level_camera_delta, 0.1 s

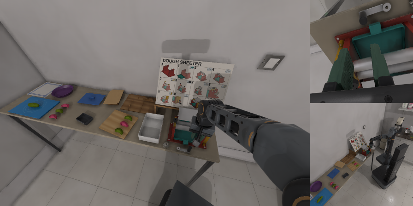R 207 497 288, 0 100 0, -94 0 35, 28. Base. Head 33 44. Camera 669, 0 69 72, 100 0 0

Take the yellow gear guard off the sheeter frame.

R521491510500470500500
